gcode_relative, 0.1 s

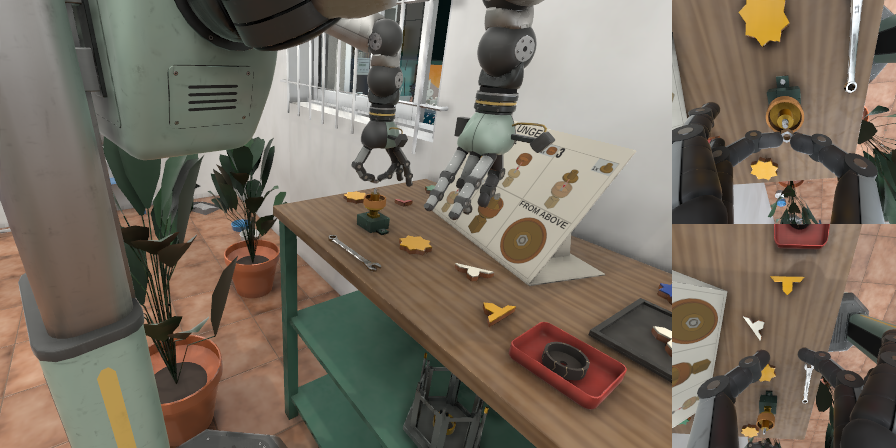R 435 -276 183, 0 0 -100, -100 1 0, 32, tips 0 -25 145, 23 103 129, 0 24 146, -23 100 131. L 520 27 123, 0 0 -100, -94 34 0, 7, tips 0 16 129, 23 -78 144, 0 -9 131, -23 -79 145. Base. Camera -138 -559 401, 61 68 -41, 75 -66 4

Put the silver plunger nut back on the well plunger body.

T1 G91 G1 X0.0 Y0.0 Z0.0 A0.0 B0.0 C0.0 S31.6
T2 G91 G1 X0.1 Y-1.0 Z-1.7 A0.0 B0.0 C0.0 S0.0
